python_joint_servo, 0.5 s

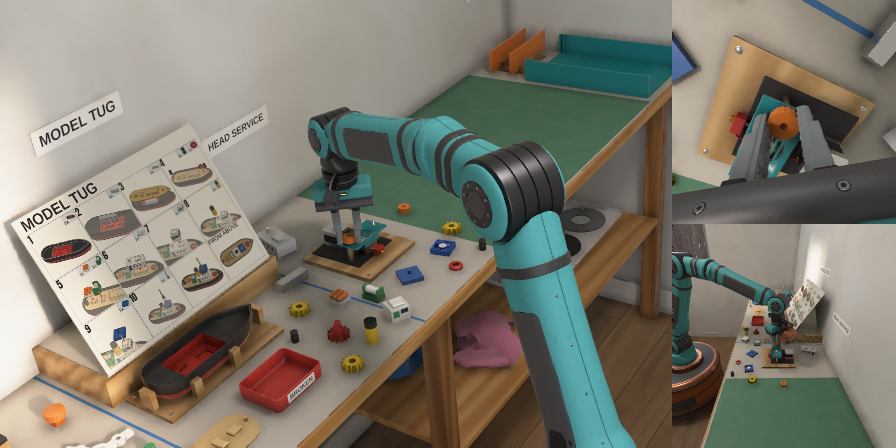R joints -1 18 87 0 75 27, 833 15 67, 0 0 -100, 44 90 0, 25. Camera -713 709 1051, 80 -35 -49, -46 -88 -12
arm.servo_j([-0.020, 0.313, 1.516, -0.002, 1.306, 0.479])
arm.gripper.move(0.025)

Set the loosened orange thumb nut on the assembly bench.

arm.servo_j([-0.019, 0.314, 1.516, 0.001, 1.307, -0.723])
arm.gripper.move(0.020)
